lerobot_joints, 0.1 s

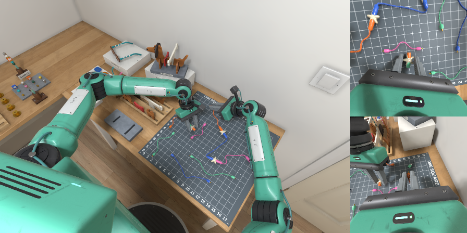R joints 58 11 -51 67 -90 66 -54, 707 87 897, 2 82 -57, 100 -2 1, 9. L joints 72 39 -82 94 -85 74 -55, 587 117 838, -12 -38 -92, -96 29 1, 30. Torso joints 591. Base. Camera 183 -135 1637, 41 37 -83, 63 -77 -3
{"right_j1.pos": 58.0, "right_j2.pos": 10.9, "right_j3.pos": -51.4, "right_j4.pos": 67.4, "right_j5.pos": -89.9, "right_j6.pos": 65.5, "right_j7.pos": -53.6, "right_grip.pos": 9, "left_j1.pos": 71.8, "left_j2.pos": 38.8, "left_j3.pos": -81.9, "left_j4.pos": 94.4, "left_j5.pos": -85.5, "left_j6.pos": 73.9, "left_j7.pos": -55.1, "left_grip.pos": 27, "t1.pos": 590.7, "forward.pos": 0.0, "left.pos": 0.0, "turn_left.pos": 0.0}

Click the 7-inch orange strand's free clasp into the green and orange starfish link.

{"right_j1.pos": 57.0, "right_j2.pos": 14.7, "right_j3.pos": -50.6, "right_j4.pos": 72.7, "right_j5.pos": -85.2, "right_j6.pos": 71.9, "right_j7.pos": -57.5, "right_grip.pos": 0, "left_j1.pos": 71.3, "left_j2.pos": 39.3, "left_j3.pos": -82.4, "left_j4.pos": 99.0, "left_j5.pos": -90.0, "left_j6.pos": 69.9, "left_j7.pos": -40.3, "left_grip.pos": 0, "t1.pos": 590.7, "forward.pos": 0.0, "left.pos": 0.0, "turn_left.pos": 0.0}
